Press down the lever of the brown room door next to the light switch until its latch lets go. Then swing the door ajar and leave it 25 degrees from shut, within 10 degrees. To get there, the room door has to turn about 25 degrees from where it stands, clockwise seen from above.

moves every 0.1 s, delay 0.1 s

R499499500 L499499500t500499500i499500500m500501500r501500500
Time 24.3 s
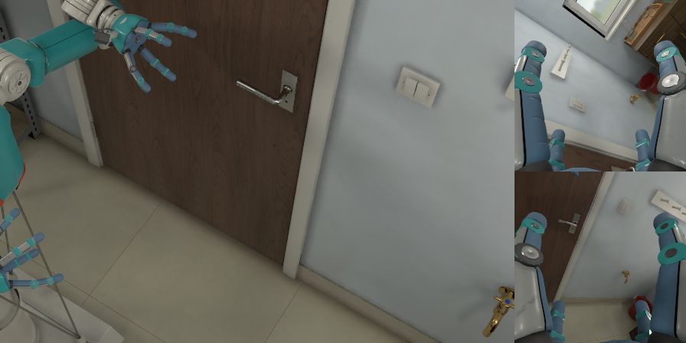C558 R412840418577508563558534426126t500427623i572500623m500572623r428500623e343896356 L470809506582511444443516419126t500573623i573500623m500427623r427500623e426863575

L502504503500499501500t500491500i491500500m500509500r509500500
L506511508500498503500t500488500i488500500m500512500r512500500
L511522516500496505500t500489500i489500500m500511500r511500500
L516532522500493508500t500492500i489500500m500511500r511500500
L520539526500491510500t500494500i489500500m500511500r511500500
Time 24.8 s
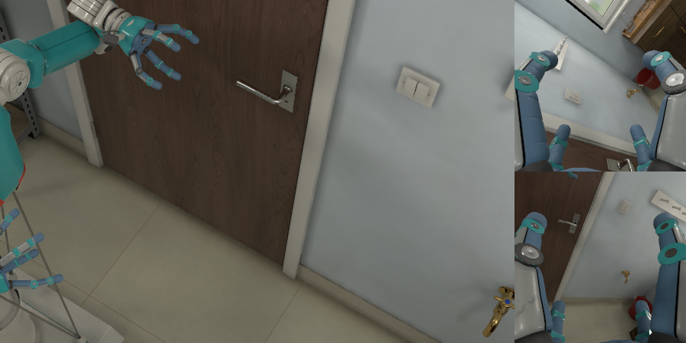C558 R412840417577508563558534426126t500427623i572500623m500572623r428500623e343896356 L475818512585517449447512416104t500559623i559500623m500441623r441500623e422871575

L521543528500490512500t500495500i489500500m500511500r511500500
L521544529500489513500t500495500i489500500m500511500r511500500
L521544529500488514500t500494500i489500500m500511500r511500500
L522543529500487515500t500492500i495500500m500505500r505500500
L521542528501486515500t500491500i495500500m500505500r505500500
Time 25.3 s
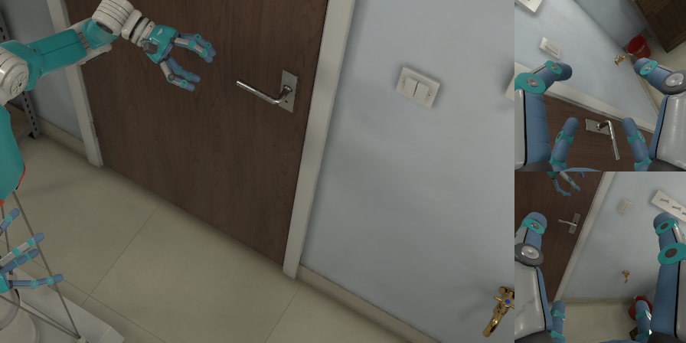C558 R412840417577508563558534426126t500427623i572500623m500572623r428500623e343896356 L487843527586538467464501407080t500550624i544500624m500456624r456500624e411881575

L521543527501485515500t500491500i496500500m500504500r504500500
L521542527500485516500t500502499i497500499m500503499r503500499
L521542526500485517500t500494499i485500497m500515497r515500497e504500498
L520541525501485517500t500496500i499500500m500501500r501500500e508499497
L520541524501485517500t500491499i491500499m500509499r509500499e510497497
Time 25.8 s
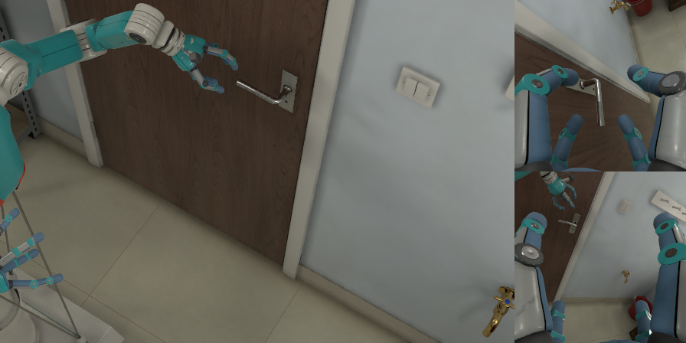C558 R412840417577508563558534426126t500427623i572500623m500572623r428500623e343896356 L497865541578561488488496401064t500542623i535500622m500465622r465500622e410881576

L520539524501485517500t500499500i506500501m500494501r494500501e513495496
L518535521500486515500
L516530517500488513500
L512523512500491510500
L508515508500494507500
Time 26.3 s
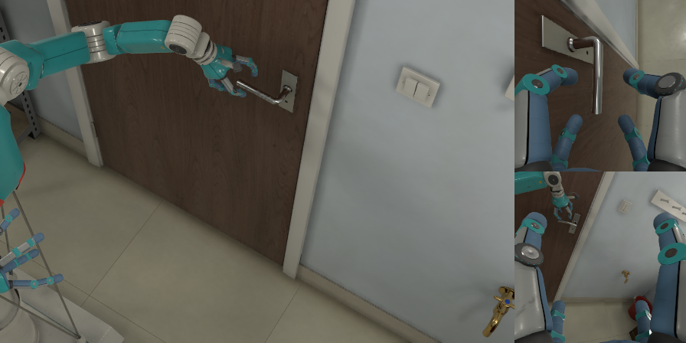C558 R412840417577508563558534426126t500427623i572500623m500572623r428500623e343896356 L507886552557582507516498401065t500540623i539500623m500461623r461500623e418878573

L504508505500496504500
hold
L500500501
hold
hold
